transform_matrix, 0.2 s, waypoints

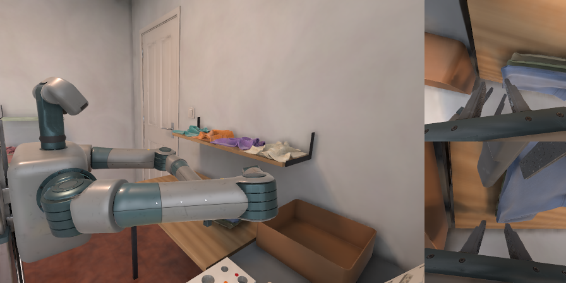R 813 -210 94, 57 34 -75, -22 94 26, 46. L 680 -237 91, 84 1 -55, -21 92 -32, 47. Base. Camera 28 -792 564, 63 75 -19, 77 -64 4
right matrix: -0.790 -0.219 0.573 0.813 -0.017 0.942 0.336 -0.210 -0.613 0.255 -0.748 0.094; gripper: 0.046
left matrix: -0.502 -0.214 0.838 0.680 -0.382 0.924 0.007 -0.237 -0.776 -0.316 -0.546 0.091; gripper: 0.047
base: 0.000 0.000 0.000

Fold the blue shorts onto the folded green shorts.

right matrix: -0.791 -0.218 0.572 0.799 -0.018 0.942 0.335 -0.213 -0.612 0.255 -0.749 0.118
left matrix: -0.502 -0.214 0.838 0.666 -0.382 0.924 0.007 -0.240 -0.776 -0.317 -0.546 0.115
